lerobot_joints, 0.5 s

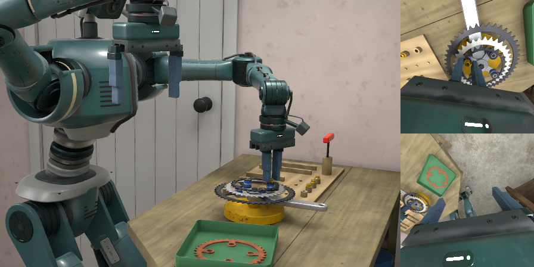R joints 147 57 -128 83 -63 106 -138, 436 -400 1206, 0 1 -100, -39 -92 0, 110. L joints 92 22 -96 83 92 -85 32, 510 80 950, 0 0 -100, -48 -88 0, 20. Torso joints 405. Base. Camera 945 -1261 1339, -42 89 -20, 90 43 1
{"right_j1.pos": 147.0, "right_j2.pos": 56.8, "right_j3.pos": -128.5, "right_j4.pos": 82.8, "right_j5.pos": -63.1, "right_j6.pos": 105.5, "right_j7.pos": -137.7, "right_grip.pos": 100, "left_j1.pos": 91.7, "left_j2.pos": 22.5, "left_j3.pos": -96.4, "left_j4.pos": 82.8, "left_j5.pos": 92.2, "left_j6.pos": -84.5, "left_j7.pos": 31.5, "left_grip.pos": 18, "t1.pos": 404.5, "forward.pos": 0.0, "left.pos": 0.0, "turn_left.pos": 0.0}

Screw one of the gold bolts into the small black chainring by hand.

{"right_j1.pos": 146.8, "right_j2.pos": 56.4, "right_j3.pos": -127.3, "right_j4.pos": 81.7, "right_j5.pos": -63.1, "right_j6.pos": 106.8, "right_j7.pos": -137.9, "right_grip.pos": 100, "left_j1.pos": 93.9, "left_j2.pos": 22.4, "left_j3.pos": -98.0, "left_j4.pos": 83.0, "left_j5.pos": 94.4, "left_j6.pos": -83.9, "left_j7.pos": 90.3, "left_grip.pos": 18, "t1.pos": 396.1, "forward.pos": 0.0, "left.pos": 0.0, "turn_left.pos": 0.0}
